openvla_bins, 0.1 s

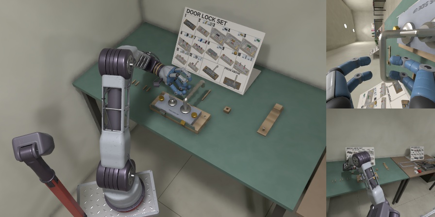R 114 -97 1382, 79 50 -35, 1 56 83, 38, tips 18 -27 130, 18 27 131, -18 27 131, -18 -27 131. Base. Camera 1143, -10 -63 -77

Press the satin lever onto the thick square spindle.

120 123 112 128 128 128 114 128 126 131 128 131 131 128 130 130 128 126 130 128 128 128
